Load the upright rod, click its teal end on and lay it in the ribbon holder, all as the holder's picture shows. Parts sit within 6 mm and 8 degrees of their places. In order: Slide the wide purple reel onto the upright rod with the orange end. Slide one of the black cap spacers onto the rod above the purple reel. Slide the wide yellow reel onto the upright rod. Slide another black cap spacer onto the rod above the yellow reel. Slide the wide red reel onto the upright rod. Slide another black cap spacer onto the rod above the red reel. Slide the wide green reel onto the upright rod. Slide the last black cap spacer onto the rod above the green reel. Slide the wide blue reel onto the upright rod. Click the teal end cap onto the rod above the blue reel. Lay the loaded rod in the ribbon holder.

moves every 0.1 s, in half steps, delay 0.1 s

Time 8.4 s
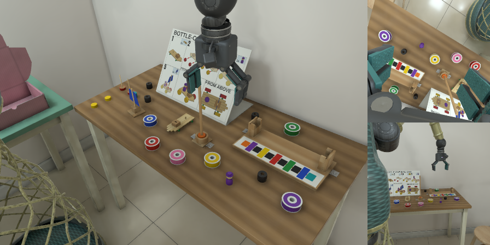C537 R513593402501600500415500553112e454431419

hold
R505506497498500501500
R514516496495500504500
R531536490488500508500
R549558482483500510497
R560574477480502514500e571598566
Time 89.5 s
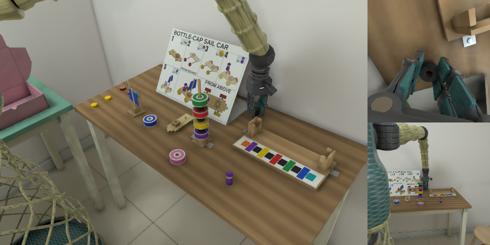C537 R559663484500600502401500484027e494515442

R478410466504534500500
R465412468502536499500
R452414472498536501500
R441418477496534502500
R433422480496534502500
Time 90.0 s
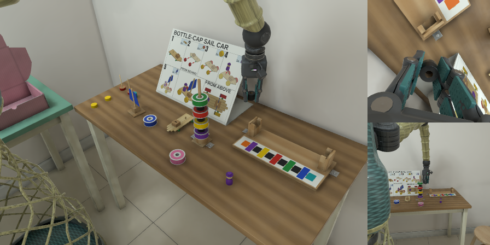C537 R550640476502600505401501516027e490488436

R425426482496536502500e444408526
R421428482495536503500
R421430482495536503500
R420432480495536503500
R419434474496536502500
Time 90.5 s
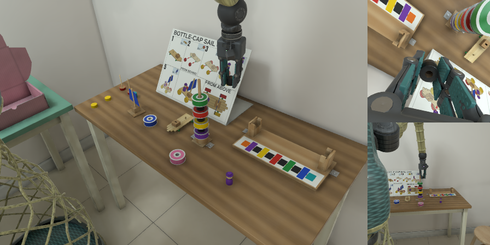C537 R529620470502600502412500548027e474462440

R424438469497534504500
R432446468497530504500
R442458470497526504500
R460474475496518502500
R475486485498510501500
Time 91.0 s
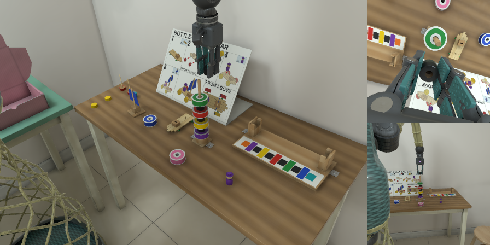C537 R511606462500600501429500571027e458444441

R488494492
hold
hold
hold
hold
hold
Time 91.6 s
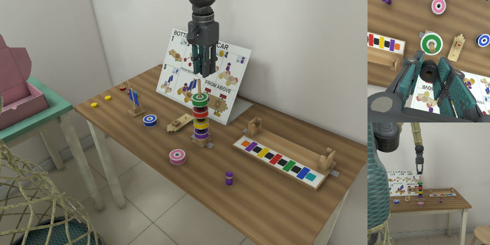C537 R509605461500600500431500573027e456441441

R495498494500502500508
R488500488
R482500484
R480502481
R484504485
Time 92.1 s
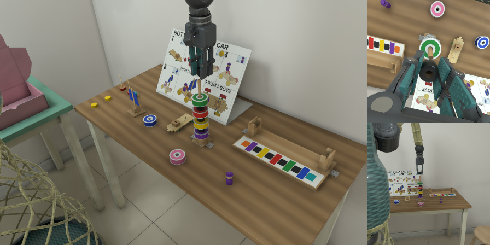C537 R506605458500600500432500573027e455440440

R489506490
R493506494
R497506499
R498508501
R498510501
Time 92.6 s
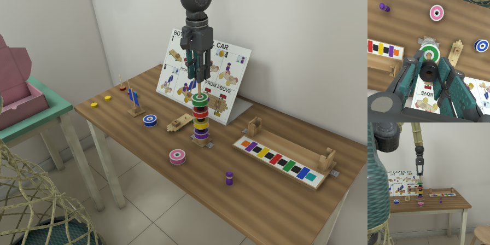C537 R504607456500600500432500573027e456440439

R498512501
R500514500
R500524500
R500536500
R499550498
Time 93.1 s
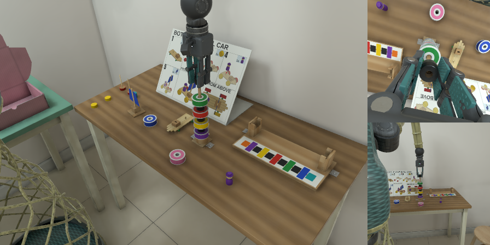C537 R504612456500600500432500573027e459443440

R498556501
R498544501
R497526499500500500518
R497510499
hold
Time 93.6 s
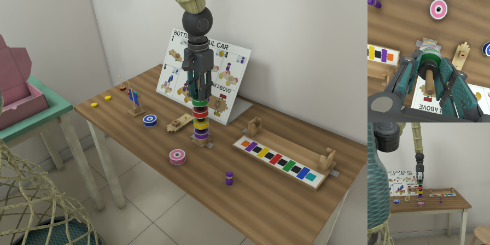C537 R504623456500600500432500573043e466452442

hold
hold
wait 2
R506488508
R515476517
R527460534497504504500
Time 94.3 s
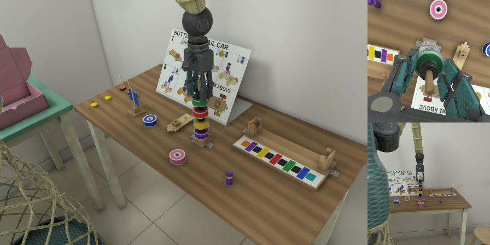C537 R504623457500600500432500573045e466452443

R532452549494512505500
R521462569491520509500
R502484585489526514500
R480508584490530516500e473538585
R462524575490530516500e480544575
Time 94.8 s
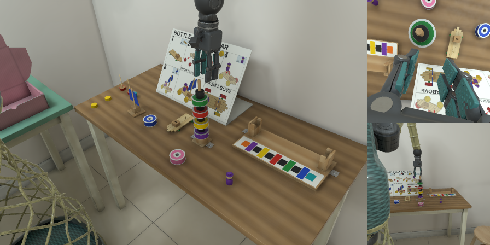C537 R510613472492600494443500582045e458452455

R449536557491528518500e490548560
R441542543491528519508e501548544
R434548533492530521500e510546531
R430552524494530520513
R427554519497528521500
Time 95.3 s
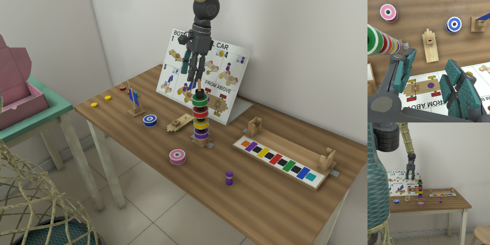C537 R498622487474596490466500594054e455465472

R428554511497528521508
R426554506497528521500
R427554503498528523508
R428554501500528524500
R428554498502528523500
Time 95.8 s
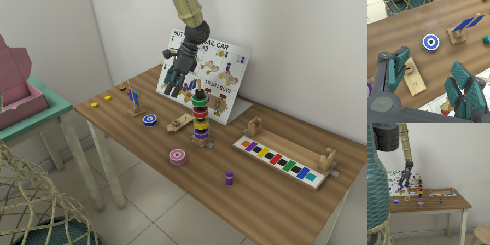C537 R476639491451587497495501600079e463478473

R429552495503528521500
R430550493503528521500
R438546494505526520500e551556463
R446540494506522517500e545552464
R463526495503516512500e534538469
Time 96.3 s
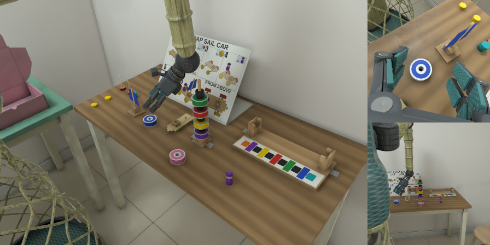C537 R457654491435575514521500598078e476493465

R478516495501510506503
R490506498
hold
hold
hold
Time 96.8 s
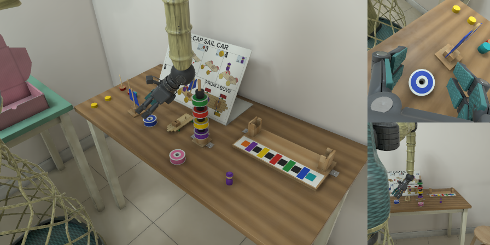C537 R451658490432571520529501596081e481499461

hold
hold
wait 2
R497500499
hold
R498502501
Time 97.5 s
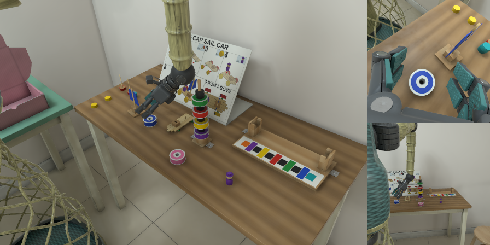C537 R451658490432571520529500596081e481499461

hold
hold
hold
R499512498
R499526498503502501492
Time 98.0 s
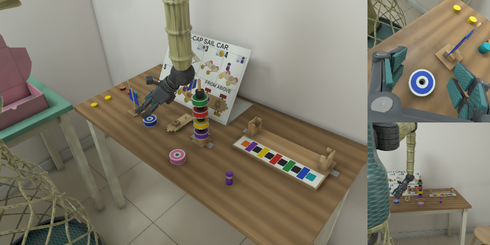C537 R451659490432571520529500596081e481499461

R498540501
R500548500500500500493
R499540498
R498524501
hold
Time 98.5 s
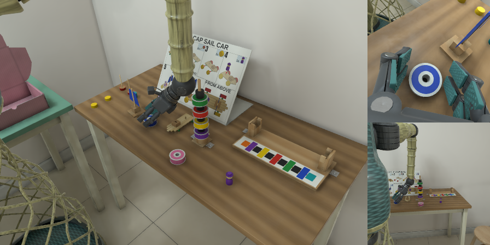C537 R451669490432570521529500596069e484510461

R499502498
R499500498500500500482
hold
hold
hold
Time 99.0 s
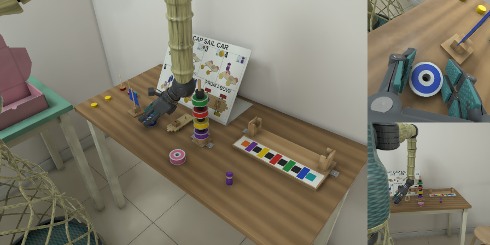C537 R451670490432570521529500596054e484511461

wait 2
R500486500500500500490
R503468501
R515452500499502498500
R534438497498502496500
R555432494498500496500e487434491
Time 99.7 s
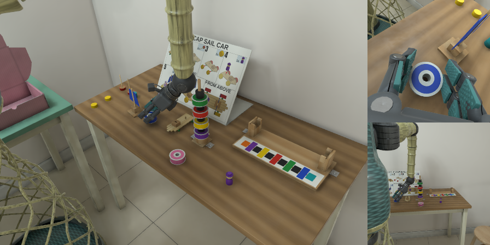C537 R453664490433571521530500595054e483505460

R567430493498502496500e486436489
R574430492498502496500e485436487
R577430491497502495500
R577432491498504496500
R577434491498504496500
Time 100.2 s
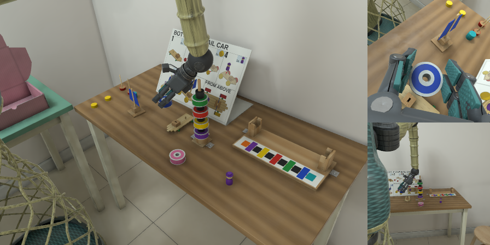C537 R471644487436574522532500595054e480487456

R580438487499504498500
R580440483499506498500
R582442477500508500500e502472471
R581442471501510502500e505478467
R577444466501510502500
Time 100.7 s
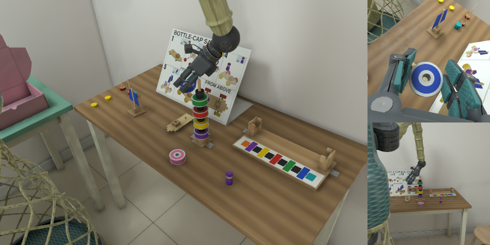C537 R493627483439575525538500593054e479476448

R575444463501510502500
R569442455501510502500
R560440448500510500500
R541442432501510502500
R521450422502508504500
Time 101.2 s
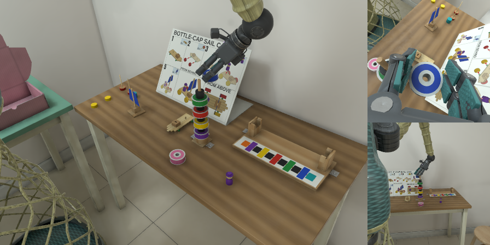C537 R513611470441574532547500588054e481469435

R501464422503508505500e501472446
R489478430503506505500e502480457
R486488451502504504500
R489494472
R494498487499500503500
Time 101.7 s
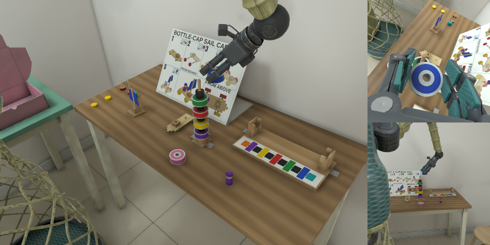C537 R514602451441571538553499585054e481462421

hold
hold
hold
R485498509500500500507
R470498516
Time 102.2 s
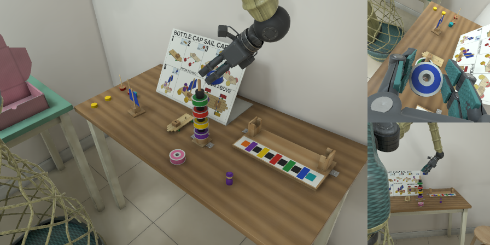C537 R514602449440570538553500585054e482462420

R458498524
R453500526
R461502520
R474502514
R486502509
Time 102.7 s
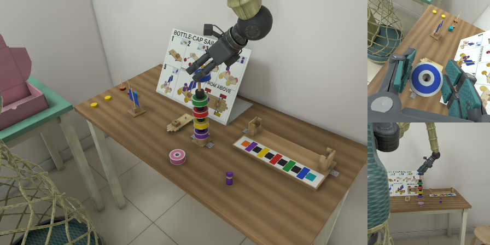C537 R504603455440571538553500585054e479458422

R495504503
R498508501
R498510501
R498512501
R498516501
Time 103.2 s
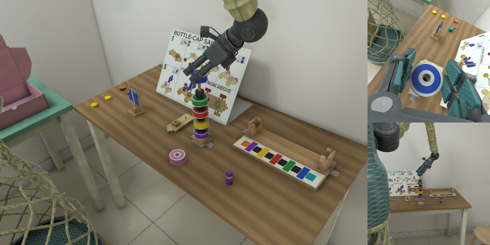C537 R502605456440570538553500585054e479459423

R498526501
R498536501
R500534500501500497500
R499526498501500497517
R497512499
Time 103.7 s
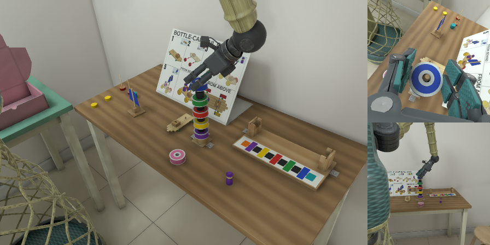C537 R502612457440571538553500585054e483465423

R498502501500500500500
hold
hold
hold
R508488494
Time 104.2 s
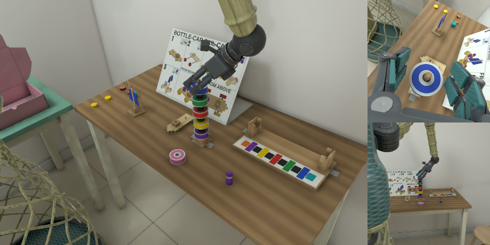C537 R502614456440571538553500585071e484466423

R517474490e492488502
R525460488
R530450493500502500500
R521442521500504500500
R504438556500506500495
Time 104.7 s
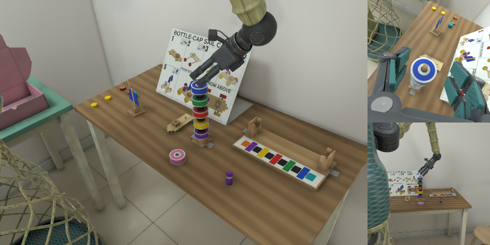C537 R509604455441571539554500584071e481462422

R478458581498508501500
R456482591497508499495
R440512590500510500500
R435534579502510499497e491506537
R435548568502508499500
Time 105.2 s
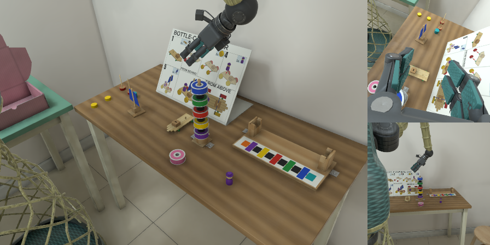C537 R499599477444571543561500580059e474456430

R434554566500508500500
R432556567500508500497
R433558564500508500496
R434562562500508500500e510540535
R437562563502508499500e511544537
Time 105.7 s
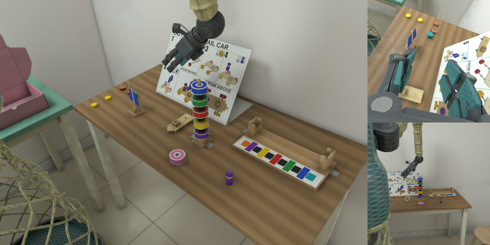C537 R481615496447571546566501575054e475462440

R437562564502506499500e512546534
R437562564499504498500
R440562565499506498500
R440562570
R441560567502504499500
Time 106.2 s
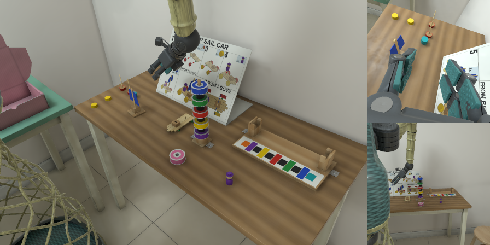C537 R465632514450571549570500572054e477476452

R439560568e500560547
R436558567500504500500
R431556565
R423552558502504499500
R420550551
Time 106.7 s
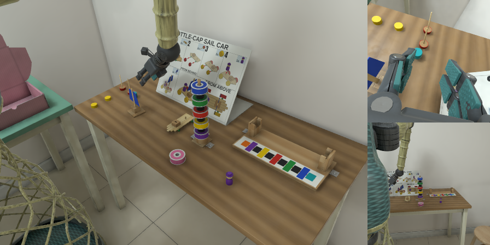C537 R447648534451571550571501570054e476492465

R425542537e501554522
R429532527500502500500e502546514
R446520516e511540499
R468510508503502501500e509524496
R487504501e504510498
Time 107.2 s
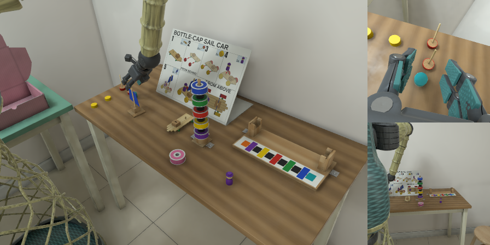C537 R429657542452571551573500569054e477506469

R497502499e505506496
hold
hold
R498512501
R498528501500500500493
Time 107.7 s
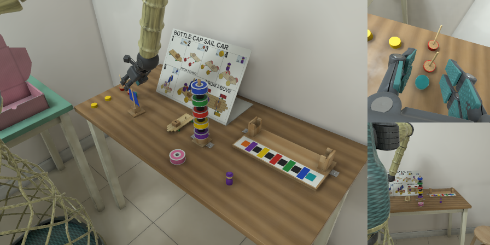C537 R428658542452570552573500568054e478508469

R499542498
R500548500500500500491
R500540500
R500524500
R499510498
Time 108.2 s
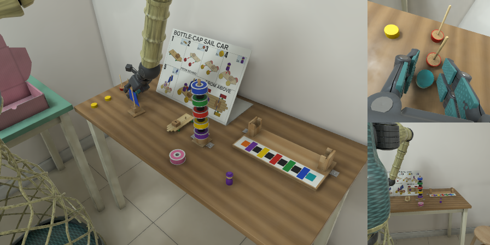C537 R428669542451570552573500568043e478518471

hold
hold
R500500500499500498482
hold
hold
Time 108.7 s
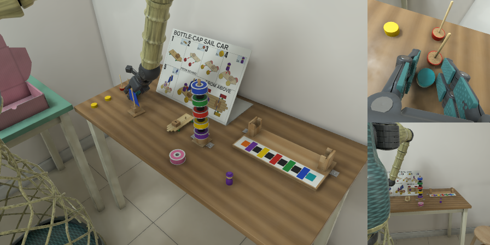C537 R428670542452571551573500568032e479519471

hold
hold
R498500501500500500496
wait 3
R500486500500500500490e496484502
R502468499500498500500e496466500
R512448492500486500500e475436518
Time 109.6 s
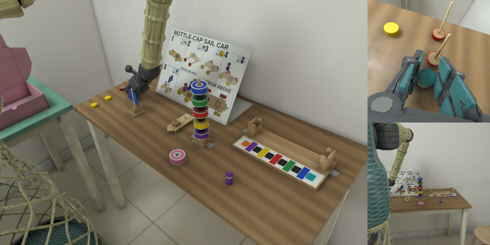C537 R428669542452571552573500568029e478518471

R523434487500472500500e449412542
R534430482499460498500e427404556
R543430478497450499500
R547432474497446499500
R551432472497444499500
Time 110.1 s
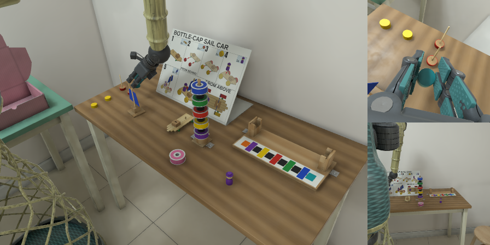C537 R435651538440571536551499586029e465497480

R550436475497446499500
R551436476499446498500
R549440477500446500500e462478522
R549442477498444501500e466486522
R550446479498446501500e473490517
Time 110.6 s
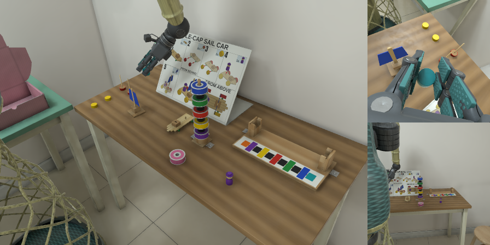C537 R449633531431572503503499600029e453486487

R551448483500446500500
R551448483500446500500
R550446483498444501500
R548448484498446501500
R549448486498446501500
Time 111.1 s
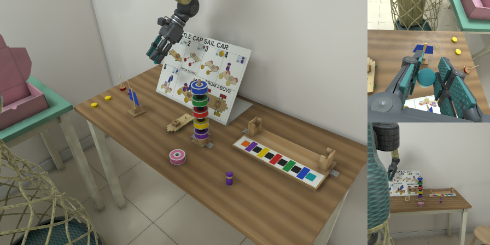C537 R463618525439572468454499589029e447483490

R547450487498446501500
R544452490498444501500
R539456493498446501500
R537460494498446501500
R531466495498452501500
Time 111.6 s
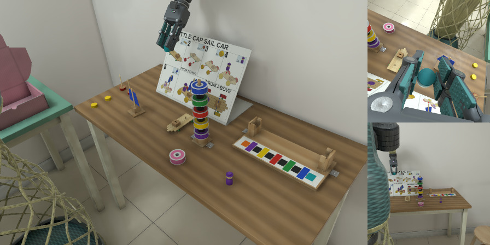C537 R476605522462572442416500555029e441479493

R525472497498460501500
R517480499498472501500
R509488500499482498500
R504496500499490498500
hold
